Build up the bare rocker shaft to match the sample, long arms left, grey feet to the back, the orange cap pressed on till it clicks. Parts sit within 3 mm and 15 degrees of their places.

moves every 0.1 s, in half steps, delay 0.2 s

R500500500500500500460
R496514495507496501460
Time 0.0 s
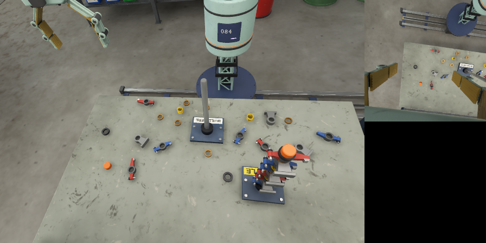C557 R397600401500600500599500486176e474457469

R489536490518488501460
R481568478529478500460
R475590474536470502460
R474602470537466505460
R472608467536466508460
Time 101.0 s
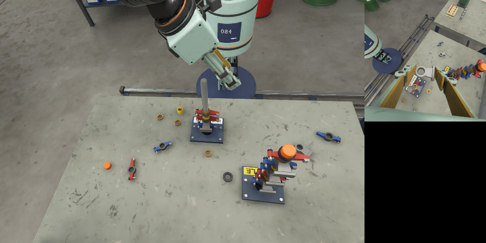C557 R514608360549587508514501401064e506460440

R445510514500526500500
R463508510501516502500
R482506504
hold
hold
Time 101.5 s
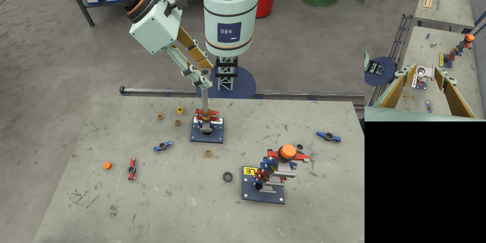C557 R500610363550586493486500401064e499458446

R502498499500500500500
R500498500
hold
hold
R499504503
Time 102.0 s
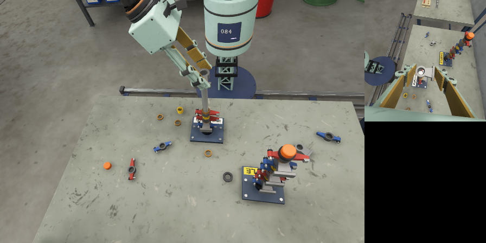C557 R500610363549587493486500401064e499458446

R499512503
R498516501
R498518501
R498520501
R500524500
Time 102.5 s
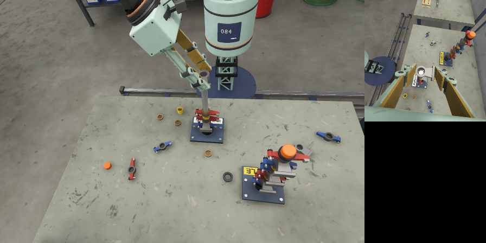C557 R499613363550587494486501401064e498460445

R500534500
R500546500
R500560500
R500566500
R500572500
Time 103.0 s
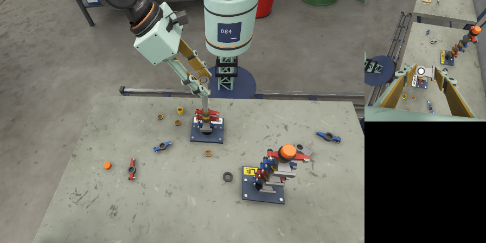C557 R499623363550586494486501401064e495465439

R500572500
R498572501
R498570501
R500570500
R500566500
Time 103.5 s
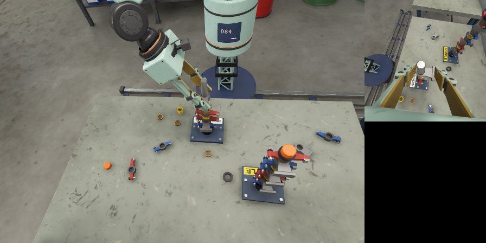C557 R499642363550586494487501401064e490475429

R500550500
R498532501
R498516501499500503500
R500510500501500502519
R500504500500500500500
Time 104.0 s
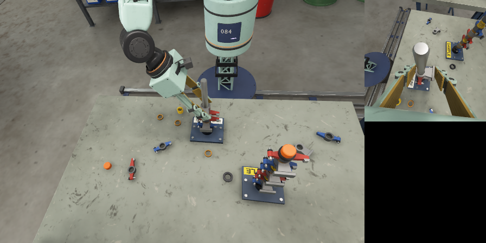C557 R499655363550586493486500401064e487482423

R500500500
hold
hold
hold
hold
